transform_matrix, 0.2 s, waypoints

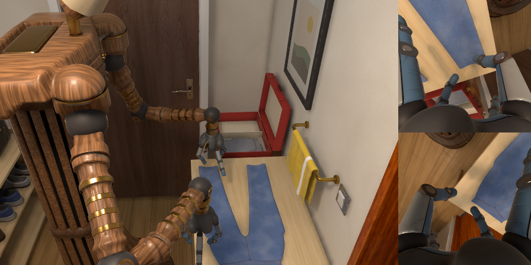R 423 -279 211, -1 -1 -100, 100 -9 -1, 54, tips 0 -38 179, 146 0 157, 0 35 179, -146 0 157. L 514 277 155, 0 1 -100, -93 -36 0, 56, tips 0 40 179, 142 0 161, 0 -36 179, -140 0 162. Base. Camera 381 -1128 1341, 4 81 -58, 100 -5 -1
right matrix: 0.093 0.996 -0.006 0.423 0.996 -0.093 -0.005 -0.279 -0.006 -0.005 -1.000 0.211; gripper: 0.054; thumb: 0.000 -0.038 0.179; index: 0.146 0.000 0.157; middle: 0.000 0.035 0.179; ring: -0.146 0.000 0.157
left matrix: 0.355 -0.935 0.003 0.514 -0.935 -0.355 0.007 0.277 -0.005 -0.005 -1.000 0.155; gripper: 0.056; thumb: 0.000 0.040 0.179; index: 0.142 0.000 0.161; middle: 0.000 -0.036 0.179; ring: -0.140 0.000 0.162
base: 0.000 0.000 0.000

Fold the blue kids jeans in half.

right matrix: 0.084 0.996 0.002 0.429 0.996 -0.084 -0.005 -0.276 -0.005 0.002 -1.000 0.203; gripper: 0.053; thumb: 0.000 -0.039 0.179; index: 0.145 0.000 0.157; middle: 0.000 0.035 0.180; ring: -0.145 0.000 0.157
left matrix: 0.322 -0.947 0.001 0.510 -0.947 -0.322 -0.002 0.272 0.002 -0.001 -1.000 0.152; gripper: 0.046; thumb: 0.000 0.035 0.179; index: 0.146 0.000 0.157; middle: 0.000 -0.035 0.179; ring: -0.146 0.000 0.157
